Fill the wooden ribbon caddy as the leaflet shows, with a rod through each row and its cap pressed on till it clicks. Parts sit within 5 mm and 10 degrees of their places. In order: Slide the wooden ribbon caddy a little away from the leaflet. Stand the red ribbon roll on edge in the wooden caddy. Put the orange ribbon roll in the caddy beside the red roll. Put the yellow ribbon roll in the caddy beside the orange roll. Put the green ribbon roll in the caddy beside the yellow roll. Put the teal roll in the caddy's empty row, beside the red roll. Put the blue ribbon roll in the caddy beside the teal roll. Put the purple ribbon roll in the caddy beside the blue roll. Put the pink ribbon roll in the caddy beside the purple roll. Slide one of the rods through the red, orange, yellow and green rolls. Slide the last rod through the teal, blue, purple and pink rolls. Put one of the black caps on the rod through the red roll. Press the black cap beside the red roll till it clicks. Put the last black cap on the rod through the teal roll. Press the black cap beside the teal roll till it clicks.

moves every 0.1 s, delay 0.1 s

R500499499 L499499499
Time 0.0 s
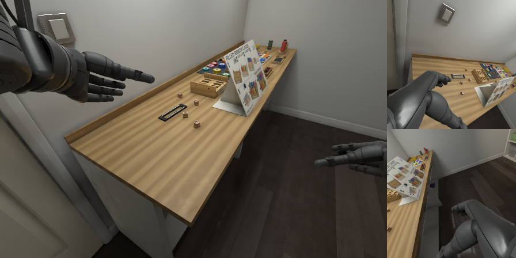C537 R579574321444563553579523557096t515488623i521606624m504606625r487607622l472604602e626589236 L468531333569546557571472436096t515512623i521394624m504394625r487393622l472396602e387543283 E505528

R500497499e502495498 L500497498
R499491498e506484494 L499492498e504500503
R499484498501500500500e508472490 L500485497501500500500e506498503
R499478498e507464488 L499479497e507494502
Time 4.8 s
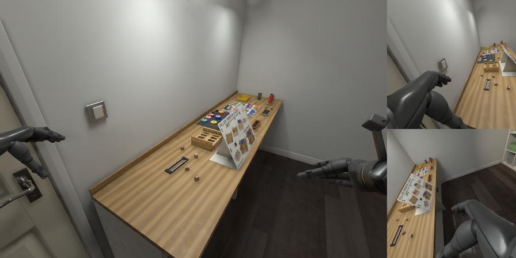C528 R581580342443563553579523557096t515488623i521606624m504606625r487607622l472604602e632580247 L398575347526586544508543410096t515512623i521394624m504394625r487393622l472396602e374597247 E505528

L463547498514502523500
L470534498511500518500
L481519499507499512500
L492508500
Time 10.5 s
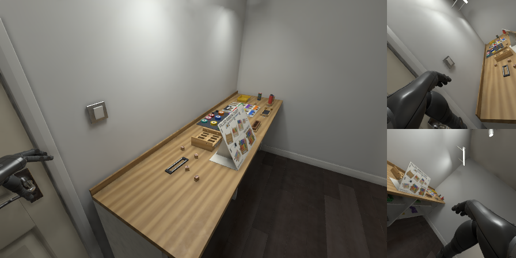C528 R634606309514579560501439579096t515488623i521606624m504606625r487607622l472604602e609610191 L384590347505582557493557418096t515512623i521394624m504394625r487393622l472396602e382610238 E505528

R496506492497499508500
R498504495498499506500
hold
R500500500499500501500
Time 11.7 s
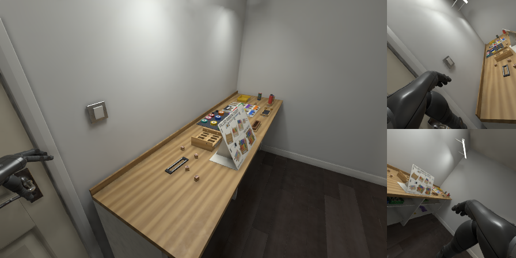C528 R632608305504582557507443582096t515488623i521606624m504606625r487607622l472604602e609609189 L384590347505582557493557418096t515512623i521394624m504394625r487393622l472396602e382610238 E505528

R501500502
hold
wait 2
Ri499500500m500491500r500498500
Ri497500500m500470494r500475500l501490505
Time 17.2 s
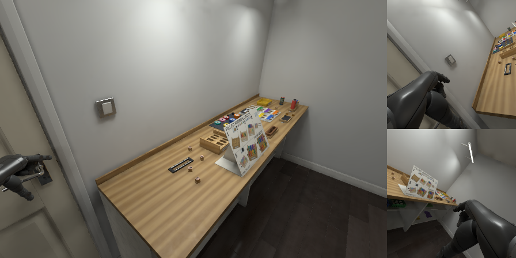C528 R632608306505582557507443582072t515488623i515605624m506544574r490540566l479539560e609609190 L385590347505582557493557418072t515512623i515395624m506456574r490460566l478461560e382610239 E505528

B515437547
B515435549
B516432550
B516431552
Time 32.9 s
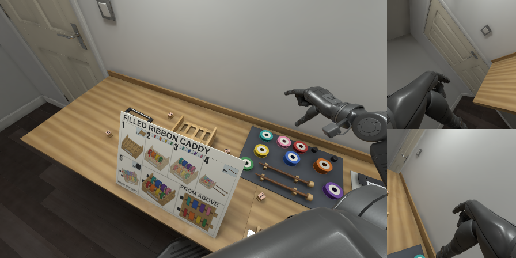C550 R578602362475587542476453585056t515496625i515591626m506544574r490540566l479539560e616598252 L344581292480582553528557423072t515512623i515395624m506456574r490460566l478461560e387601192 E480550

R445511533474509510500t500510500i500489500
R444513530476512510500t500511500i500488500
R444516525479515509500t500512500i500488500e488491564
R443520522481517508500t500511500i500495500e473507559
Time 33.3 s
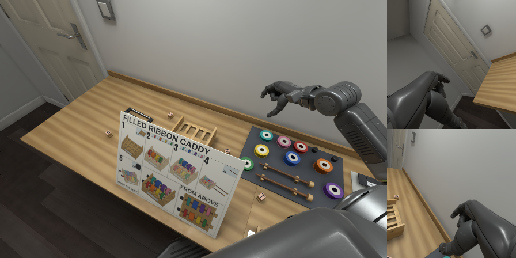C550 R560606370468593519490477597038t515508625i515578626m506544574r490540566l479539560e617591277 L344581291480582553528557423072t515512623i515395624m506456574r490460566l478461560e387601191 E480550

R440524519484518507500t500510500i500495500e457524552
R437528517487517506500t500501500i500498500e445534544
R436531515491516506500t501512498i502482496m500500499r500500499l500500499e440537535
R437534514493515505500t500501500i500498500m500500501r500501500l500500499
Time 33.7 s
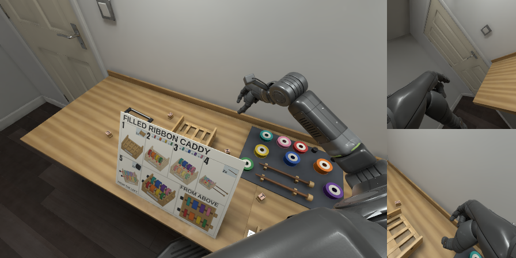C550 R538616377463593508513497599026t515517625i515573626m506543574r490540566l479539560e599602294 L344581291480582553529557423072t515512623i515395624m506456574r490460566l478461560e387602191 E480550

R439537513495515505500t500502500i499500500m500500501r500501500l500500501
R441538513496514505500t499499501i499507502r500500501l500500501
R446542512498514505500
R452544511500513505500i500502500m500500499
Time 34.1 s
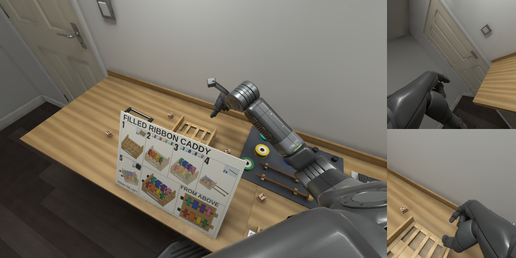C550 R516629382459591509532505595021t515521625i515570626m506543575r490540566l479539560e577612300 L344581291480582553529557423072t515512623i515395624m506456574r490460566l478461560e387601191 E480550

R465542508502511504500
R479535505503508503500
R492523502502505502500
hold
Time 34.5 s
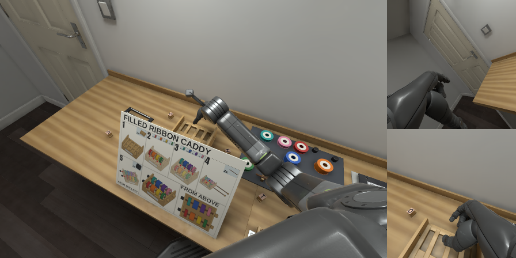C550 R503644385457589516544505590021t515522625i515571625m506544574r490540567l479539560e565618297 L344581291480582553529557423072t515512623i515395624m506456574r490460566l478461560e388601191 E480550

R501501500
hold
hold
hold
hold
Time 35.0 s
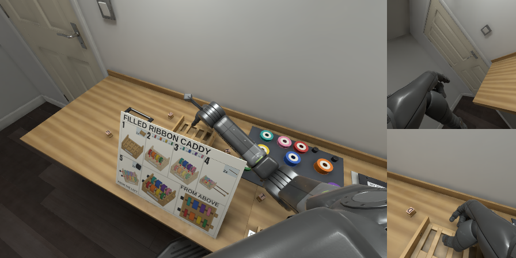C550 R502645385456588517545505589021t515522625i515571625m506544574r490540567l479539560e565618297 L344581291480582553529557423072t515512623i515395624m506456574r490460566l478461560e388601191 E480550

R502499499
hold
hold
R502500500
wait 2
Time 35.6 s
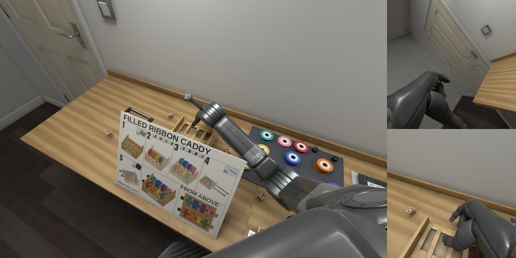C550 R503645385456588517545505589021t515522625i515571625m506544574r490540567l479539560e565618296 L344581291480582553529557423072t515512623i515395624m506456574r490460566l478461560e387601191 E480550

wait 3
R501507501
R502515501
R501520501
R501519500e502501496
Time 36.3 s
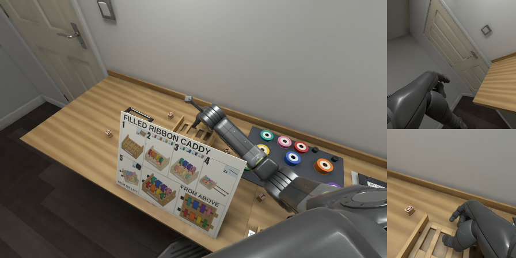C550 R503650385456588516544505589021t515522625i515571625m506544574r490540567l479539560e565619295 L344581291480582553529557423072t515512623i515395624m506456574r490460566l478461560e387601191 E480550

R501514500
R502510500t500505499i500498500
R502506501t500507499i500496500
Rt500506500i500496500
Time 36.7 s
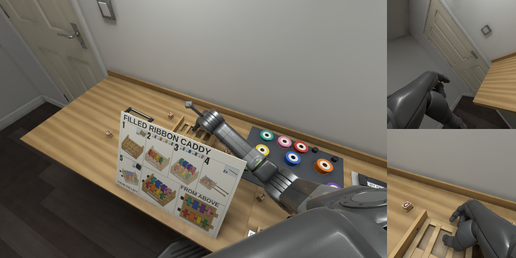C550 R503655385456588517545505589016t515525624i515570625m506543574r490540567l479539560e565619295 L344581291480582553529557423072t515512623i515395624m506456574r490460566l478461560e388601191 E480550

R501501500t500504500i500496500
Rt500503500i500496500
Rt500504500i500496500
Ri500495500
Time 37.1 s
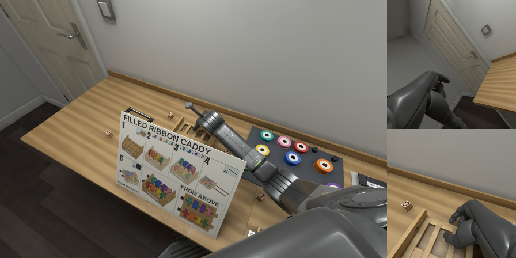C550 R503655385456588517545505589008t515531624i516564625m506543574r490540567l479539560e565619295 L344581291480582553529557423072t515512623i515395624m506456574r490460566l478461560e388601191 E480550

Rt500504500i500495500
Rt499504500i500495500
Rt499500500
R502500503t500506498i501493498r500500499l500500499
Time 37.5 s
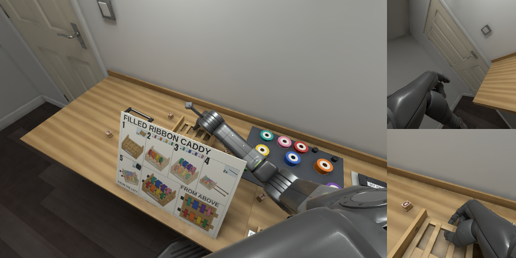C550 R503655385456588517545505589005t515532625i515561626m506543574r490540567l479539560e565619295 L344581291480582553529557423072t515512623i515395624m506456574r490460566l478461560e388601191 E480550

R503500509t501512496i502488496m500500497r500500497l501500497
R505500515t502518494i503484494
R506499519i502487495m500500497r500500497l501500497
R507499520t502520493i502487495m500500497r500500497l501500497
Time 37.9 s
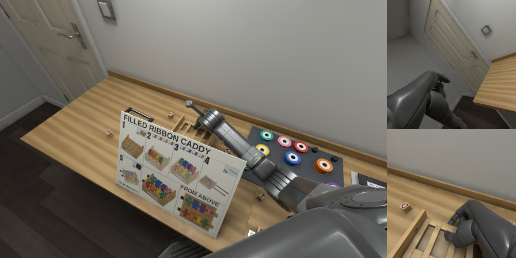C550 R504655389456588516544506589004t515532624i516558625m506544571r490540563l479539557e564618297 L344581292480582553529557423072t515512623i515395624m506456574r490460566l478461560e388601192 E480550

R506499520t502519494m500500497r500500497
R506499517m500500497r500500497l500500498
Rm500500497r500500497l500500498
hold
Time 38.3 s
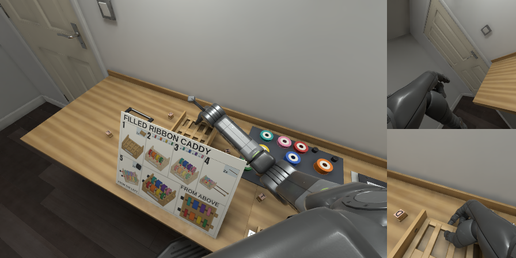C550 R506655394456588516544506589004t515532624i516558625m506544567r491540559l479539554e563616300 L344581291480582553529557423072t515512623i515395624m506456574r490460566l478461560e388601191 E480550

Rm500500497r500501497l500501498
hold
Rm500500497
Rt502519494m500501498r499501499l500501499
hold
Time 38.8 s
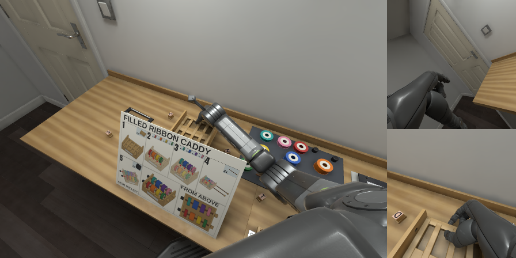C550 R506655394456588517545505589004t515533624i516559625m506544563r490541557l479541552e563616300 L344581291480582553529557423072t515512623i515395624m506456574r490460566l478461560e388601191 E480550

Rt501510497i501492497r500501500
Rt500501500i500499500m500499501r501499500l500499501
Rt500498500i500500499
Rt500498500i500501500
Rt500498500i500501500
Rt500497500i500502500
Rt500493500i499508500m500500502r499500503l501500502
Rt500493500m500498504r499499504l501498503
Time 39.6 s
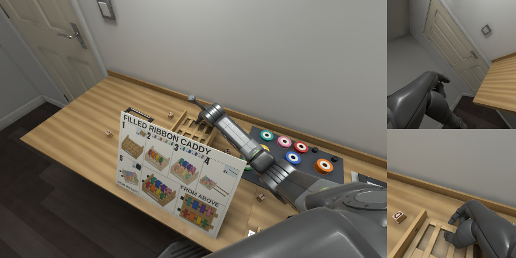C550 R506655394456588517545505589009t515529625i516562625m507544564r491540557l478540552e563616300 L344581291480582553529557423072t515512623i515395624m506456574r490460566l478461560e388601191 E480550

Rm500500507r499500506l500499505
Rt500498500m500500505
Ri500501500m500500503r500501503l500501503
Rm500500502r500500502l501500502
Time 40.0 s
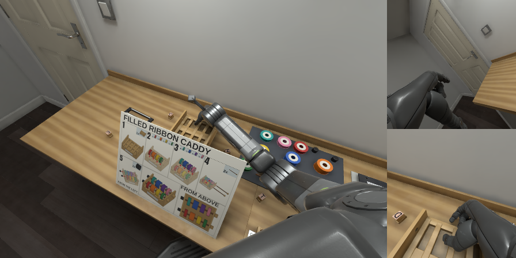C550 R506655394456588517545505589018t515523625i515570625m507543571r490540563l478539558e563616300 L344581291480582553529557423072t515512623i515395624m506456574r490460566l478461560e388601191 E480550

Rm500500502r500500502l501500502
R501499500m500500502r500500502
R501492500m500501502
R501480500
R501466500499497494500
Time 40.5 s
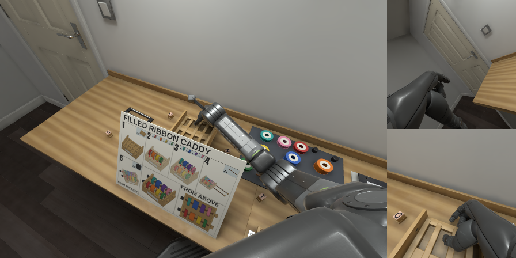C550 R506652394456588517545505589019t515523625i515570625m507543573r490540566l479539560e563615301 L344581291480582553529557423072t515512623i515395624m506456574r490460566l478461560e388601191 E480550

R501457498495492483500
R503456495492487472500
R507464491491484465500
R512475487492483462500t500496500i500505500e497472528
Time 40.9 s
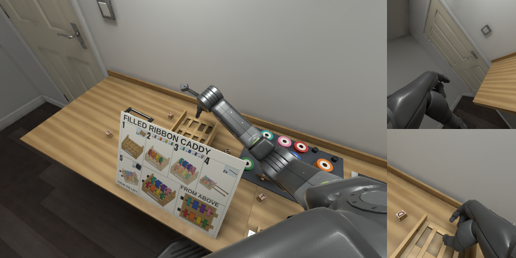C550 R507638392483598505533501594019t515523625i515570625m507543574r490540566l479539560e562608310 L344581291480582553529557423072t515512623i515395624m506456574r490460566l478461560e388601191 E480550

R517484485493482461500t500490500i500510500
R523490483495482462500t500485500i500515500
R528495482497482461500t500487500i500512500
R535500481499482461500
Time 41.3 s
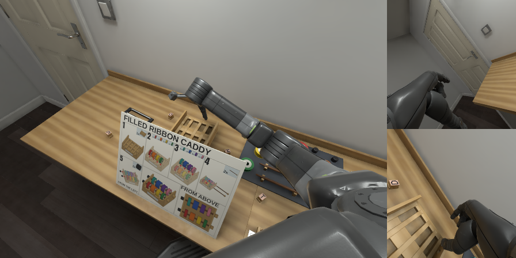C550 R517633386532595501509496600039t515510625i515585625m507544574r490540566l479539560e564601316 L344582291480582553529557423072t515512623i515395624m506456574r490460566l478461560e388602191 E480550

R543505481501483461500
R553509480502484462500
R562513479503485464500
R569514480504487469500e554491483
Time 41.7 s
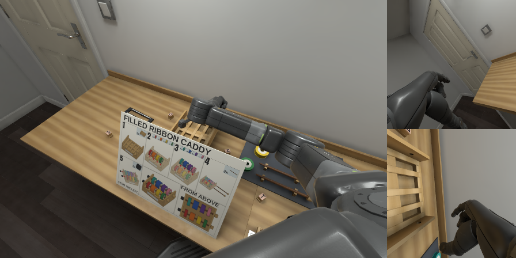C550 R540636378575564516483495598044t515506625i515587625m507544574r490540566l479539560e577599313 L344582291480582553529557423072t515512623i515395624m506456574r490460566l478461560e388601191 E480550

R572515481505490475500e557486480
R574514482504492480500
R574512482503495486500
R574511482502497491500
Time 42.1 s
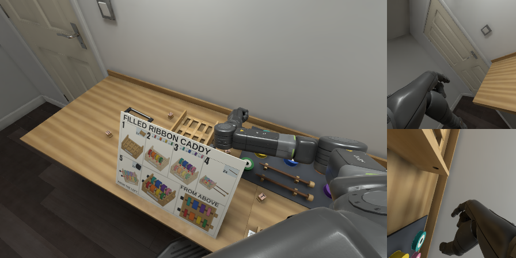C550 R564639373585545527472496596044t515506625i515587625m507544574r490540566l479539560e597593305 L344581291480582553528557423072t515512623i515395624m506456574r490460566l478461560e387601191 E480550

R575510482502498496500
R575509482501499500500
R575508482499501505500
R575508482496503510500
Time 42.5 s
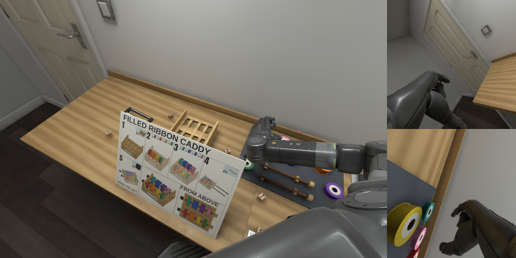C550 R592643366586543529471495595044t515506625i515587625m507544574r490540566l479539560e615580295 L344581291480582553528557423072t515512623i515395624m506456574r490460566l478461560e387601191 E480550

R573509482494505517500
R564510484492506522500
R547510488490507524500
R527508494491506520500
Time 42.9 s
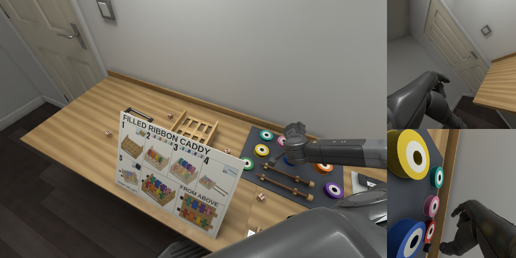C550 R615648360574565518478498598044t515506625i515587625m507544574r490540566l479539560e624560287 L344581291480582553528557423072t515512623i515395624m506456574r490460566l478461560e387601192 E480550

R511505498495503512500
R503502500498501505500
hold
hold
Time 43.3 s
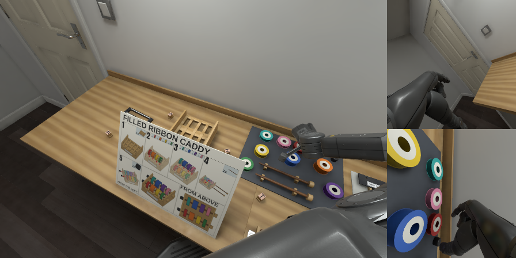C550 R618649359567573513481500598044t515506625i515587625m507544574r490540566l479539560e625556286 L344581291480582553528557423072t515512623i515395624m506456574r490460566l478461560e387601191 E480550

R499499501
hold
R498499501
R498499501
R498499501
hold
